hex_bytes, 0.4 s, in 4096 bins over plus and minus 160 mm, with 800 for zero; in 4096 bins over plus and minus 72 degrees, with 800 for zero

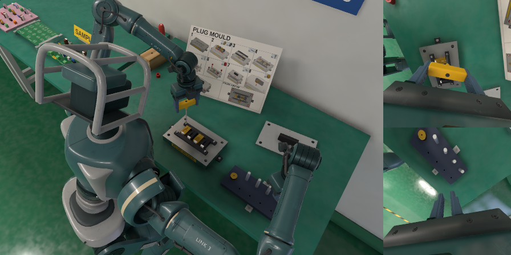R 285 763 341, 0 100 -1, 93 1 36, 16. L -3 782 718, 1 100 1, 88 -1 47, 75. Base. Camera 944, 2 79 61, 100 -2 0

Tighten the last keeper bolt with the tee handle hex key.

800800800800800800DAE8037FA86280080080066C800800800
